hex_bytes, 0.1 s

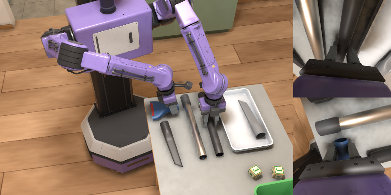R 79 1092 863, 24 97 4, 13 1 -99, 35. L 222 1093 784, 2 99 -11, 99 0 12, 31. Base. Camera 1111, -2 76 64, 100 3 0

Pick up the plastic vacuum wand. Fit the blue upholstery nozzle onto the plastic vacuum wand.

82B80A73C7FD7F37A7BB07F6805739808803839FF6800800800
